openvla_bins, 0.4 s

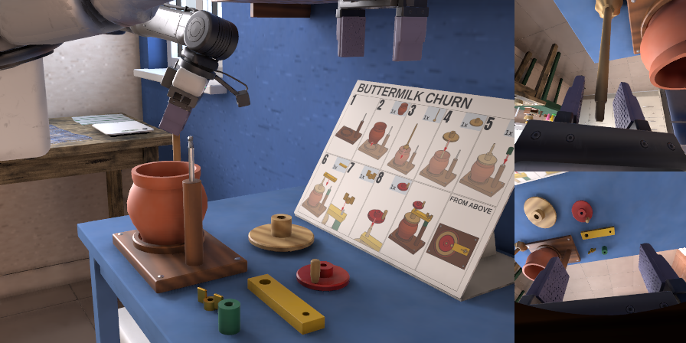R 152 -154 705, 0 97 25, 49 22 -84, 94. L -155 -89 1029, -42 87 23, -1 26 -97, 40. Camera 373, 0 -97 -25

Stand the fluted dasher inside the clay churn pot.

128 128 128 128 128 128 255 128 134 130 128 128 128 109
